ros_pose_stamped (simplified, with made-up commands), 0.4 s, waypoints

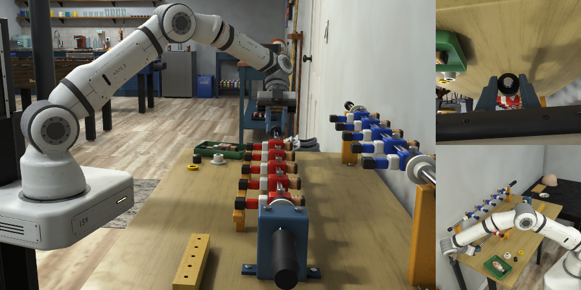R 503 388 75, 17 -68 -71, 97 25 0, 30. Camera 815 -848 331, -36 91 -23, 93 37 0
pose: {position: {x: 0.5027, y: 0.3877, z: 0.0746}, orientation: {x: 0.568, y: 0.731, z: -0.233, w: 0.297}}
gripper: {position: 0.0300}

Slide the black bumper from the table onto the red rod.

pose: {position: {x: 0.5250, y: 0.3100, z: 0.0750}, orientation: {x: 0.569, y: 0.731, z: -0.233, w: 0.298}}
gripper: {position: 0.0000}
